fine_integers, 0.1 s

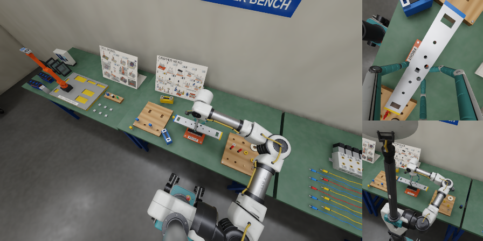R 533 86 145, 1 -1 -100, 100 1 1, 52, tips 0 -47 199, 17 15 198, -22 15 198. Base. Camera 116 23 972, 43 19 -88, 41 -91 0
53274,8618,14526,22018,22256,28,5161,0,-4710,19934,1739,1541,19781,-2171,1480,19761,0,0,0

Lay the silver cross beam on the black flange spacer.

53058,8756,13812,22139,22308,-45,3667,0,-966,19128,1249,-1224,19145,-1726,-919,19253,4,4,3
